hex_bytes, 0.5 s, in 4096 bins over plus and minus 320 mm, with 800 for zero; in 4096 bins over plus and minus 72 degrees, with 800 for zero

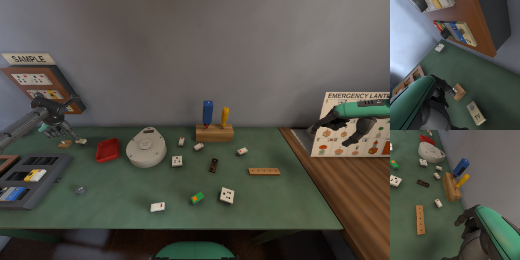R 423 298 279, 1 100 -2, -77 2 64, 43, tips 15 7 125, 15 87 125, 6 44 74, -10 40 66, -22 39 59. L -599 453 426, 2 100 1, 96 -2 -27, 44, tips 15 -7 125, 15 -86 125, 6 -44 75, -10 -41 66, -22 -40 59. Base. Head 0 38. Camera 536, 0 70 72, 100 0 0

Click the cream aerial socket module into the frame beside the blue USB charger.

8008008008008008008B88008008008008008008008008008008008008008008008488058357F980279E8AB800800800800800800800800800800800800800800800800800800800800
